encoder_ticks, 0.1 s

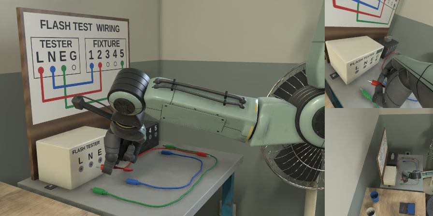R joints -64 3 100 -38 -88 95, 406 375 933, 15 26 -95, 87 -49 0, 0, tips 22 43 128, 24 68 131, 8 54 76, -13 52 67. Torso joints 797. Base. Camera -323 498 1234, 93 -32 -20, -33 -94 0
1321,2082,3184,1615,1045,3133,0,22,43,128,24,68,131,8,54,76,-13,52,67,797,0,0,2048

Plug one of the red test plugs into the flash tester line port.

1294,2173,3057,1582,937,3310,0,23,54,123,26,57,125,8,54,76,-13,52,67,797,0,0,2048
